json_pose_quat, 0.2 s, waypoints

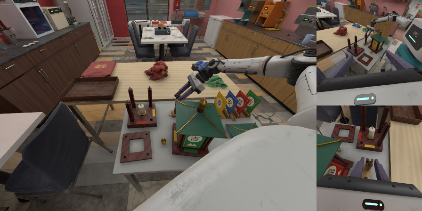R 511 -413 160, 30 55 -78, 88 -48 0, 40. L 415 236 436, 5 -90 -44, -94 -20 29, 128. Base. Head -32 45. Camera 139 -43 609, 60 -37 -71, -53 -85 0
{"right": {"position": [0.511, -0.413, 0.160], "rotation": [0.170, -0.811, -0.480, -0.288], "gripper": 0.040}, "left": {"position": [0.415, 0.236, 0.436], "rotation": [0.422, 0.704, -0.472, 0.322], "gripper": 0.128}, "base": [0.000, 0.000, 0.000], "head": [-0.557, 0.787]}

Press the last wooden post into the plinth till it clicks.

{"right": {"position": [0.511, -0.414, 0.161], "gripper": 0.000}, "head": [-0.554, 0.787]}
